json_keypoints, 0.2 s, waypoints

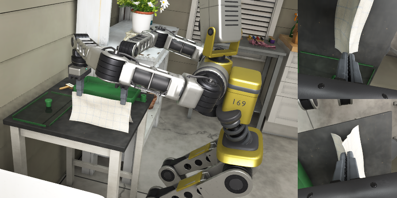R 359 113 113, 0 0 -100, -12 99 0, 2. L 541 136 113, 0 0 -100, -12 99 0, 2. Base. Camera -21 1084 609, 25 -88 -41, -94 -32 12
{"right": {"points": [359.1, 113.5, 233.4, 360.2, 102.5, 113.4, 357.6, 124.4, 113.4]}, "left": {"points": [541.4, 135.9, 233.1, 540.2, 146.7, 113.1, 542.8, 124.8, 113.1]}, "base": [0.0, 0.0, 0.000]}

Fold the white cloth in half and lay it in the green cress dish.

{"right": {"points": [354.5, 119.8, 253.4, 356.5, 110.0, 133.4, 352.1, 129.5, 133.4]}, "left": {"points": [530.9, 159.6, 253.1, 528.8, 169.2, 133.1, 533.2, 149.7, 133.1]}}
